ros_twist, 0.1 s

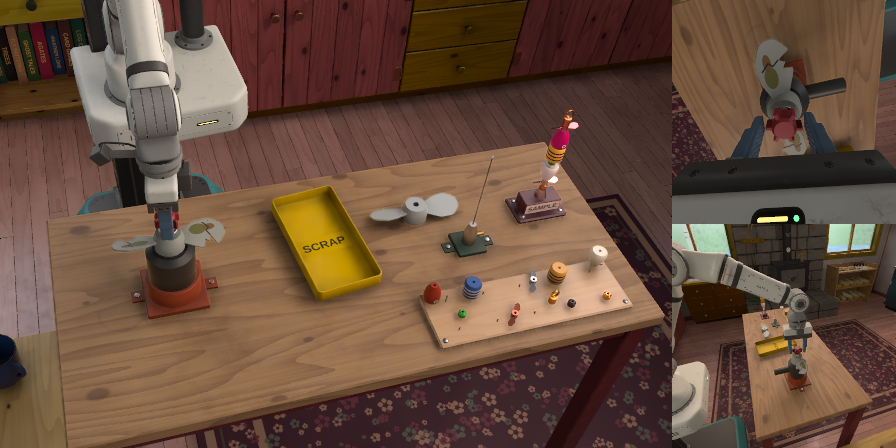R 599 -74 189, 1 0 -100, -98 21 -1, 49. Camera 1519 -212 1176, -61 30 -73, 36 93 7

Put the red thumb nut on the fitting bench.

twist: {linear: {x: -0.005, y: -0.002, z: 0.003}, angular: {x: 0.04, y: -0.02, z: -1.59}}
gripper: {position: 0.049}
